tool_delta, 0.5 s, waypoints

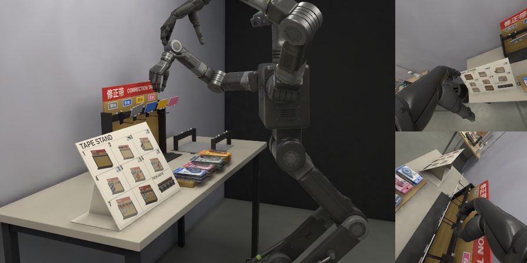R -181 187 2004, -12 99 8, -48 1 -88, 24, tips 15 26 124, 24 66 125, 6 66 125, -10 41 66, -21 39 60. L -44 -25 1375, 0 100 0, 100 0 -4, 96, tips 15 12 123, 21 -106 124, 4 -106 125, -13 -107 122, -28 -104 102. Base. Camera 542, 0 19 98, 100 1 0

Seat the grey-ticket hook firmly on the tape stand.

R501627498500498507493t500504500i500496500m500497500r500500499l501500500 L500500500500500500500 B500500500
